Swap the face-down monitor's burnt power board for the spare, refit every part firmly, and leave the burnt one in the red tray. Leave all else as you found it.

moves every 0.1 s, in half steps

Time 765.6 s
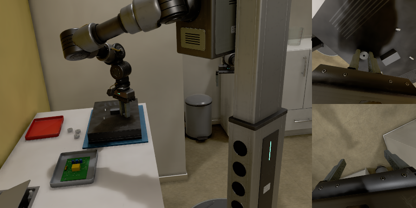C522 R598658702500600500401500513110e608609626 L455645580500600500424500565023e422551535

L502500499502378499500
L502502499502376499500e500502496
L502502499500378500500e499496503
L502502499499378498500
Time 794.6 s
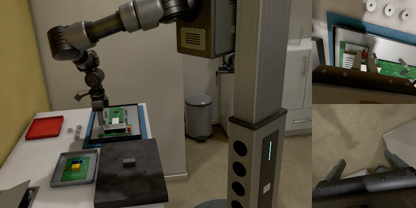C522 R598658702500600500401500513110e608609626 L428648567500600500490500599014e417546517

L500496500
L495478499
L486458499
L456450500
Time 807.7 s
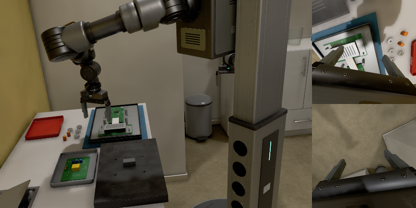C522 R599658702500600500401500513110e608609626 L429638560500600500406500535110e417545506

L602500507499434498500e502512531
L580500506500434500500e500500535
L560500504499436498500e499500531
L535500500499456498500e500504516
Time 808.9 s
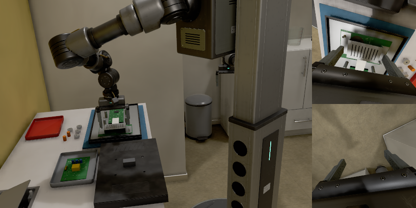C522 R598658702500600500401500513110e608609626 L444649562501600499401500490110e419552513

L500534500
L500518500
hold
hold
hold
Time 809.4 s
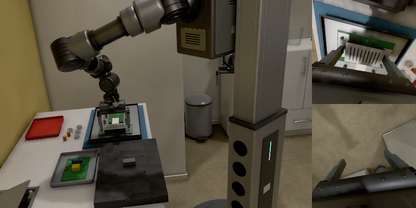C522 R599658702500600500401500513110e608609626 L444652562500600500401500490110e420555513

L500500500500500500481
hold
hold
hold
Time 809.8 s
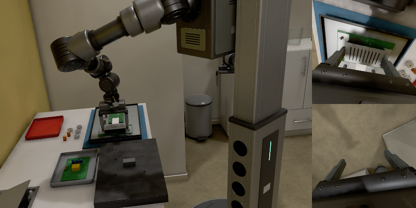C522 R599658702500600500401500513110e608609626 L444652562500600500401500490095e420555513

L500488500
L500466500
L505442488
L510428466
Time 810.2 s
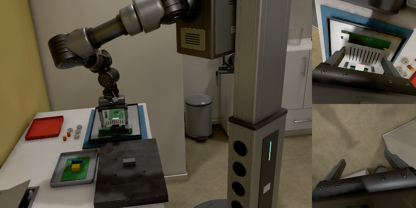C522 R598658702500600500401500513110e608609626 L445645560500600500401500490095e419552512

L518438436e488460444
L523462410500500500500e495468424
L529486392e505480409
L531498387e511484401
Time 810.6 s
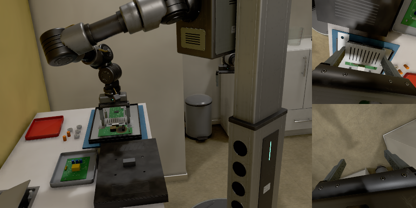C522 R599658702500600500401500513110e608609626 L450638543500600500401500490095e418546499

L532504388e517486399
L532512393e521484402
L526528410e523492417
L516550437e520506444
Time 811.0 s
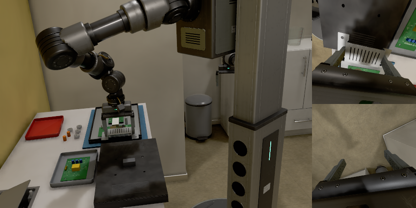C522 R599658702500600500401500513110e608609626 L455642524500600500401500490095e422543481

L508558467e514518476
L504552486e508520493
L502536499
L501524502
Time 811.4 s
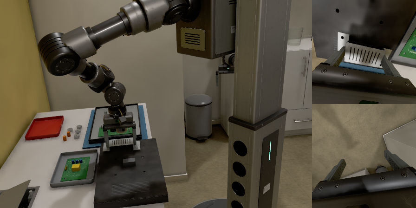C522 R598658702500600500401500513110e608609626 L456651521500600500401500490095e424547478

L501514502
L500506500
hold
hold
L500500500
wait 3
L500500500500500500515
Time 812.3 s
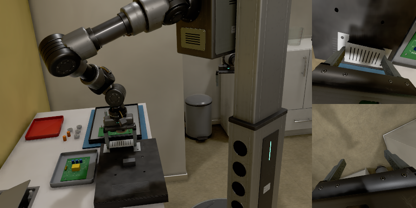C522 R599658702500600500401500513110e608609626 L456652521500600500401500490095e425548478

hold
hold
hold
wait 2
L500494500
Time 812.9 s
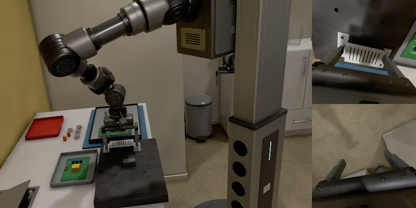C522 R599658702500600500401500513110e608609626 L456653521500600500401500490110e425548478

L500482500
L500470500
L500462500
L500464500501498502500
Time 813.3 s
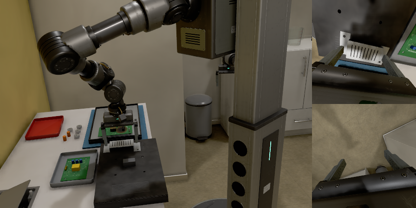C522 R599658702500600500401500513110e608609626 L456648521500600500401500490110e424546477

L498476501
L500492500500500500500
hold
hold
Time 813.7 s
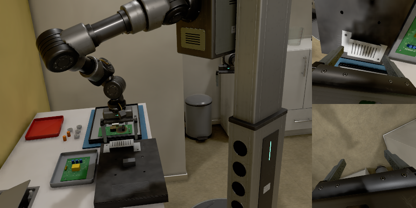C522 R599658702500600500401500513110e608609626 L456645521500600500401500489110e424544477

L497482511500500500460
L495466526500500500460
L489462555500500500460
L482474580500500500460
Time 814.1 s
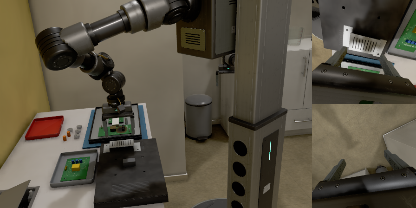C522 R599658702500600500401500513110e608609626 L455640526500600501401500489086e422543480

L478486601500500500460
L475496608
L476500609e484510607
L476500609e489508604
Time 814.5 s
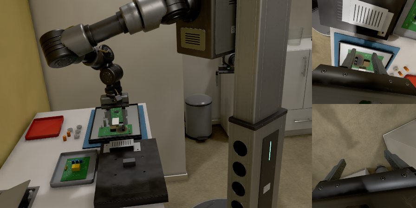C522 R598658702500600500401500513110e608609626 L450638546500600501401500489046e419547499

L476498609e492496605
L476498609e496490604
L477498599
L480500588
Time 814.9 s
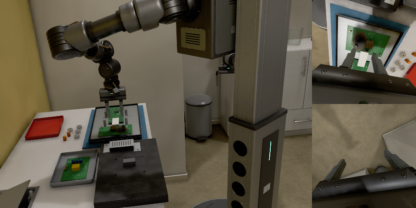C522 R599658702500600500401500513110e608609626 L445638567500600500401500489046e417545518

L484500572
L488500554
L492498530
L497498511
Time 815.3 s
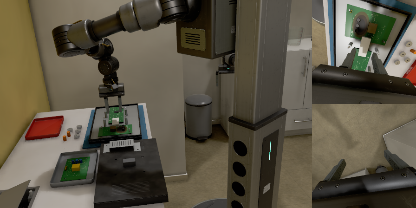C522 R599658702500600500401500513110e608609626 L443638578500600500401500489046e419546527

hold
hold
L500524500
L500548500
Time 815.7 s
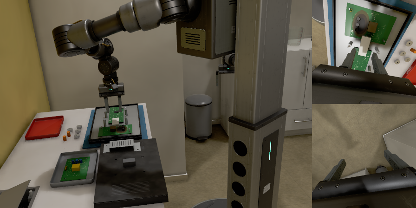C522 R599658702500600500401500513110e608609626 L443639578500600501401500489046e419546527

L502562499
L499560498498502501500
L499550498
L500536500
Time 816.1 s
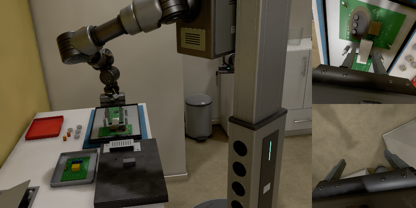C522 R598658702500600500401500513110e608609626 L443651578500600499400500490046e421553529

L500518500
L500506500
hold
hold
L500500500500500500460
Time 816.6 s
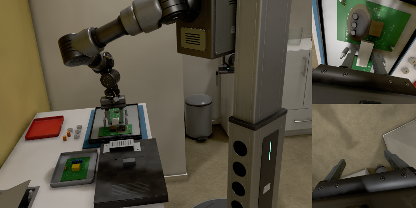C522 R599658702500600500401500513110e608609626 L443653578500600500400500490046e422555529

L500500500500500500460
L500500500500500500460
L500500500500500500468
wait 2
L502498499
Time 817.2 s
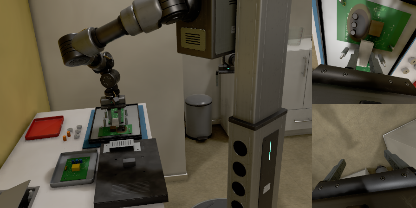C522 R599658702500600500401500513110e608609626 L443653578500600500400500490030e422555529

L502496499
L502492499
L502488499
L500484500
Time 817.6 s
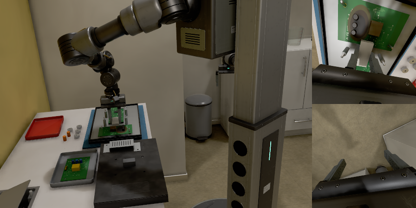C522 R599658702500600500401500513110e608609626 L443652578500600500400500490030e422554529

L500488500
L498490501
hold
hold
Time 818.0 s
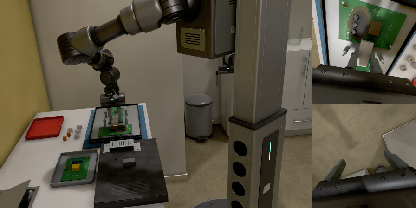C522 R599658702500600500401500513110e608609626 L443650578500600500400500490030e421553528

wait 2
L500496500
L496476498e492478498
L490452492
L468438473
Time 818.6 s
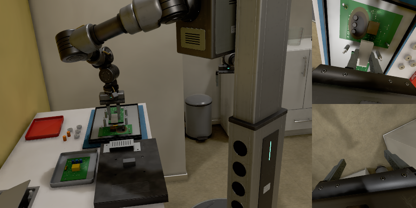C522 R598658702500600500401500513110e608609626 L442646577500600500400500490030e420550528

L442444453
L419464437
L409486428
L404498424
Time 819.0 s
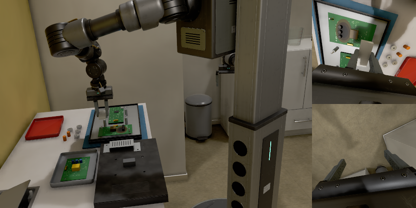C522 R599658702500600500401500513110e608609626 L429638567500600500400500490030e416543514

L404500424
L404502424e499476431
L408508427e501482443
L415530434e504496460
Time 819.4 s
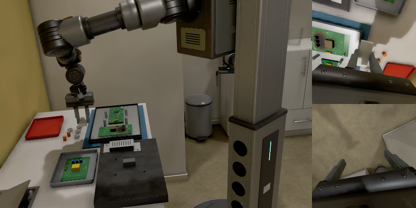C522 R599658702500600500401500513110e608609626 L410639552500600500400500490030e416539500

L430558444e507518480
L455580464e508534505
L479586484
L496572498
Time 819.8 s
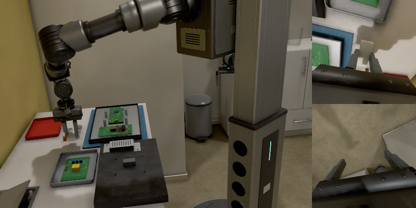C522 R598658702500600500401500513110e608609626 L400652544500600500400500490030e418544500

L501554502
L501536502
L501524502
hold
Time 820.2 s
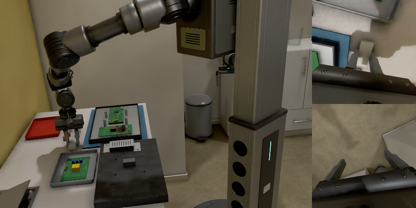C522 R599658702500600500401500513110e608609626 L400660544500600500400500490030e419549503

L500504500502498499500
hold
hold
L500500500500500500500
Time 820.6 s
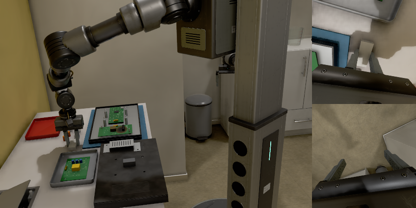C522 R599658702500600500401500513110e608609626 L400661544500600500401500489030e419549503

hold
hold
hold
L500500500500500500516
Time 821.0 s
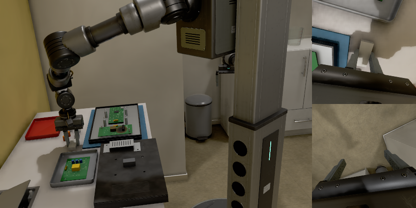C522 R599658702500600500401500513110e608609626 L400661544500600500401500490030e419549503

hold
hold
L500500500
L500498500
L500482500500506500500
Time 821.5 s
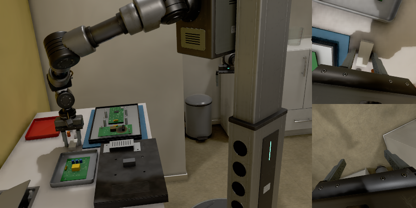C522 R599658702500600500401500513110e608609626 L400661544500600500401500490046e419549503

L502460499502512499500
L503430501502532499500
L510410501500556500500
L530408512500572500500
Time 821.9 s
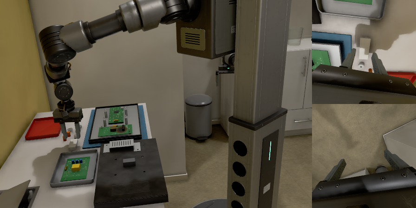C522 R598658702500600500401500513110e608609626 L401649544500600500400500509046e417542498

L560422523500576500500
L585452534500576500500
L600478539500576500500e495490526
L606496542499576498500
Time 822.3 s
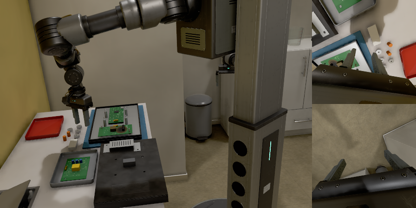C522 R599658702500600500401500513110e608609626 L415638550500600501418499557046e416537498

L607500544499576498500
L602500540500574500500
L593500536500574500500
L576500527500574500500
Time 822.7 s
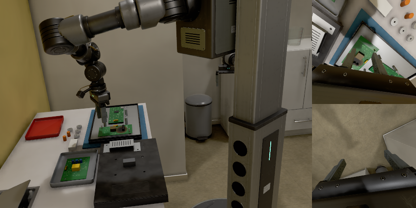C522 R599658702500600500401500513110e608609626 L434638558500600500455500589046e416539508

L560500523500574500500
L535500512500552500500
L515500505
hold
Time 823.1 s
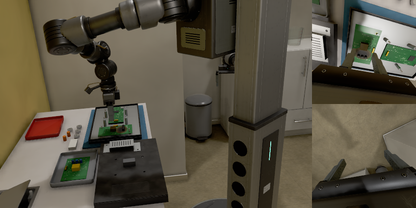C522 R599658702500600500401500513110e608609626 L442638561500600500490500599046e416540514

L500500500500500500500
hold
L500508500
L500530500e503512505
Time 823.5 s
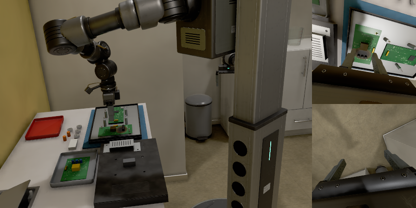C522 R599658702500600500401500513110e608609626 L442638561500600500490500599046e416541514

L500550500e506524510
L500560500
L500556500
L500546500
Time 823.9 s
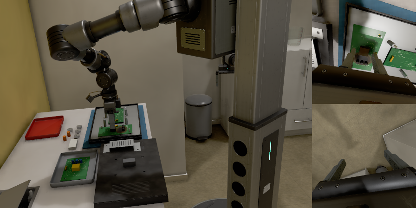C522 R598658702500600500401500513110e608609626 L442649561500600500490500599046e417546516

L500530500
L500514500500500500500
hold
L500500500
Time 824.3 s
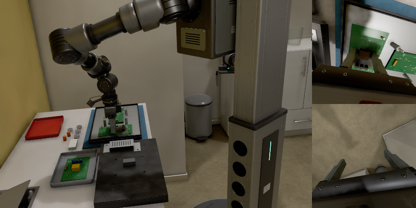C522 R599658702500600500401500513110e608609626 L442653561500600500490500600046e418549516

hold
L500500500500500500460
L500500500500500500460
L500500500500500500460
L500500500500500500461
hold
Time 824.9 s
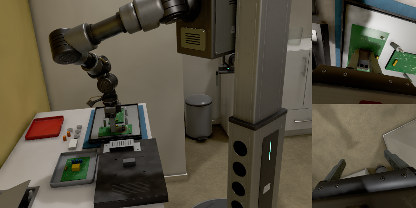C522 R599658702500600500401500513110e608609626 L442653561500600500490500600027e418549516

hold
L500498500
L500478500
L500452500
L500430500
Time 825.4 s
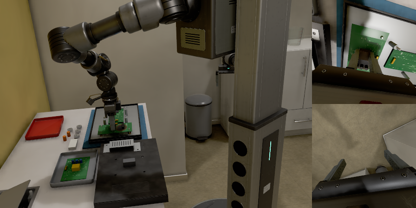C522 R598658702500600500401500513110e608609626 L442649561500600500490500599027e418546515

L500424500
L500444500
L500472500
hold
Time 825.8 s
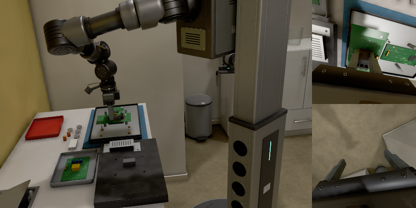C522 R599658702500600500401500513110e608609626 L442638561500600500490500599027e416540514

L500500500
hold
B501500497
B506500487
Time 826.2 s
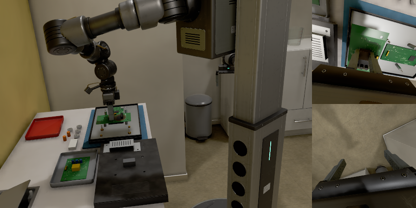C522 R599658702500600500401500513110e608609626 L442638561500600500490500600027e416540514

B513500469
R501502502 L499500505 B520499452
R502504503 L501502509 B525499438
R504504502 L502500508 B529498431
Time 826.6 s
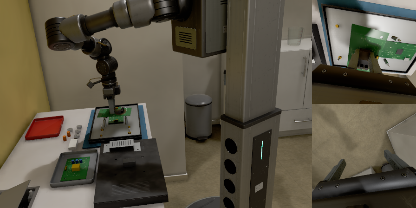C522 R614658703500600500403500525110e614609627 L441638582500600500502500600027e409540539

B530498430
B527498435
B523499446
B517499461
